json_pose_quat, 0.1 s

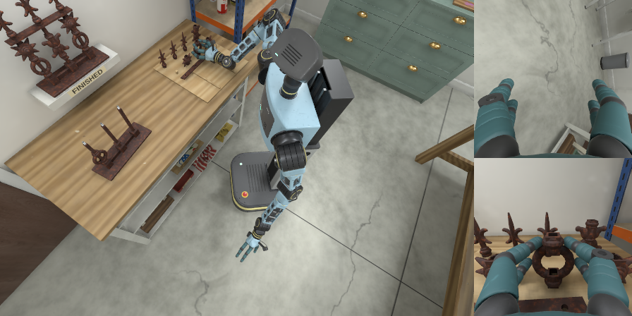R 390 -594 916, 75 -66 -2, -66 -75 0, 29, tips 19 -22 131, 19 23 132, -19 42 131, -19 -42 131. L 195 516 427, 41 59 -70, 69 30 66, 112, tips 19 66 131, 19 -66 131, -19 -66 131, -19 66 131. Base. Camera 353 555 1827, -11 -42 -90, -99 11 7
{"right": {"position": [0.390, -0.594, 0.916], "rotation": [0.247, 0.667, -0.252, 0.656], "gripper": 0.029, "thumb": [0.019, -0.022, 0.131], "index": [0.019, 0.023, 0.132], "middle": [-0.019, 0.042, 0.131], "ring": [-0.019, -0.042, 0.131]}, "left": {"position": [0.195, 0.516, 0.427], "rotation": [0.040, 0.446, 0.806, 0.386], "gripper": 0.112, "thumb": [0.019, 0.066, 0.131], "index": [0.019, -0.066, 0.131], "middle": [-0.019, -0.066, 0.131], "ring": [-0.019, 0.066, 0.131]}, "base": [0.000, 0.000, 0.000]}

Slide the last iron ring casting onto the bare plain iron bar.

{"right": {"gripper": 0.009, "thumb": [0.019, 0.001, 0.121], "index": [0.019, -0.007, 0.118], "middle": [-0.019, 0.007, 0.124], "ring": [-0.019, -0.007, 0.124]}, "left": {"rotation": [0.040, 0.446, 0.807, 0.386]}}
